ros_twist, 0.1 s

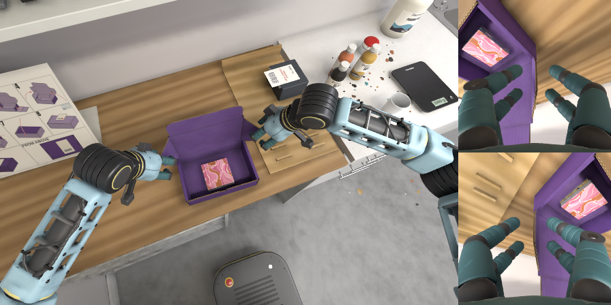R 568 -112 1081, 34 23 -91, -60 80 -2, 32, tips 19 -26 131, 19 23 131, -19 25 131, -19 -23 131. L 568 182 1082, 33 -23 -91, 61 79 3, 32, tips 19 26 131, 19 -23 131, -19 -25 131, -19 23 130. Base. Camera 316 75 1638, 36 -13 -92, -31 -95 1

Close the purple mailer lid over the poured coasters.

right_twist: {linear: {x: -0.022, y: 0.007, z: 0.070}, angular: {x: 0.40, y: 0.07, z: -0.89}}
right_gripper: {position: 0.034}
right_thumb: {thumb_x: 0.000, thumb_y: 0.000, thumb_z: 0.000}
right_index: {index_x: 0.000, index_y: 0.000, index_z: 0.000}
right_middle: {middle_x: 0.000, middle_y: 0.000, middle_z: 0.000}
right_ring: {ring_x: 0.000, ring_y: 0.000, ring_z: 0.000}
left_twist: {linear: {x: 0.015, y: 0.053, z: 0.000}, angular: {x: -0.46, y: 0.40, z: 0.80}}
left_gripper: {position: 0.047}
left_thumb: {thumb_x: 0.000, thumb_y: 0.000, thumb_z: 0.000}
left_index: {index_x: 0.000, index_y: 0.000, index_z: 0.000}
left_middle: {middle_x: 0.000, middle_y: 0.000, middle_z: 0.000}
left_ring: {ring_x: 0.000, ring_y: 0.000, ring_z: 0.000}
cmd_vel: {linear: {x: 0.000, y: 0.000}, angular: {z: 0.00}}
